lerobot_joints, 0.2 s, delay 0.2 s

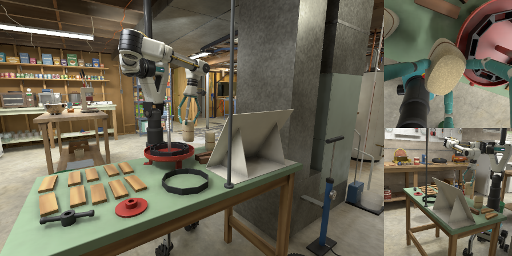R joints 99 41 -106 113 -87 87 11, 396 -136 187, -8 -15 -99, -49 -86 17, 58, tips 0 -37 199, 30 18 199, -30 18 199. Torso joints 387. Base. Camera 1010 -973 342, -56 81 -18, 82 57 -1
{"j1.pos": 99.3, "j2.pos": 40.7, "j3.pos": -106.4, "j4.pos": 113.0, "j5.pos": -87.3, "j6.pos": 87.1, "j7.pos": 10.6, "grip.pos": 33, "thumb_x.pos": 0.0, "thumb_y.pos": -36.6, "thumb_z.pos": 198.7, "index_x.pos": 29.6, "index_y.pos": 18.2, "index_z.pos": 198.8, "middle_x.pos": -29.5, "middle_y.pos": 18.2, "middle_z.pos": 198.9, "t1.pos": 386.5, "forward.pos": 0.0, "left.pos": 0.0, "turn_left.pos": 0.0}

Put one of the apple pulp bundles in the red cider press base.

{"j1.pos": 104.5, "j2.pos": 54.8, "j3.pos": -107.3, "j4.pos": 113.2, "j5.pos": -87.2, "j6.pos": 90.7, "j7.pos": -8.4, "grip.pos": 25, "thumb_x.pos": 0.0, "thumb_y.pos": -16.4, "thumb_z.pos": 194.3, "index_x.pos": 8.5, "index_y.pos": 2.5, "index_z.pos": 191.9, "middle_x.pos": -7.7, "middle_y.pos": 2.7, "middle_z.pos": 192.1, "t1.pos": 382.3, "forward.pos": 0.1, "left.pos": -0.2, "turn_left.pos": 0.0}
